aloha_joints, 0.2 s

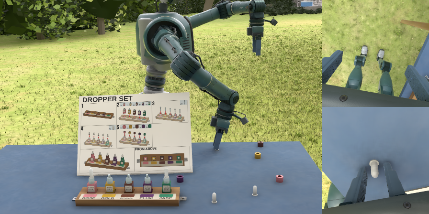R joints 54 72 -98 116 -109 69 49, 250 -325 21, -26 -1 -97, 0 -100 1, 30. L joints 108 23 -95 91 -73 92 -112, 461 62 350, 0 0 -100, 0 -100 0, 110. Torso joints 477. Base. Camera 187 -1943 612, -9 96 -25, 100 8 -4
[1.885, 0.402, -1.650, 1.590, -1.282, 1.610, -1.958, 1.00, 0.948, 1.258, -1.702, 2.032, -1.902, 1.207, 0.849, 0.27, 0.477, 0.000, 0.000, 0.000]

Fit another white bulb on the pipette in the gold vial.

[1.885, 0.402, -1.650, 1.590, -1.282, 1.610, -1.958, 1.00, 0.948, 1.258, -1.702, 2.031, -1.902, 1.207, 0.848, 0.00, 0.477, 0.000, 0.000, 0.000]
